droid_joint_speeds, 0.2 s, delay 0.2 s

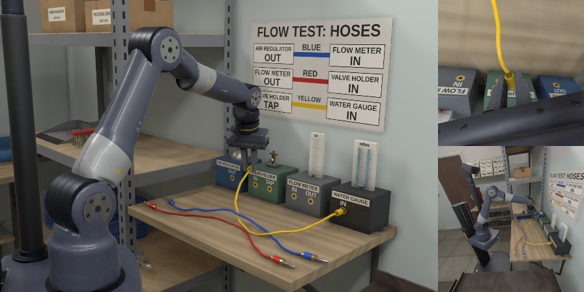R joints -31 38 69 7 59 -25, 535 317 986, 15 21 -97, -81 59 0, 15. Torso joints 470. Base. Camera 82 -961 1345, 26 94 -21, 96 -27 1

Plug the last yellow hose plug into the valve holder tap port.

[-0.07, 0.17, 0.09, -0.28, -0.31, 0.85, 1.00, 0.000, 0.000, 0.000, 0.00]
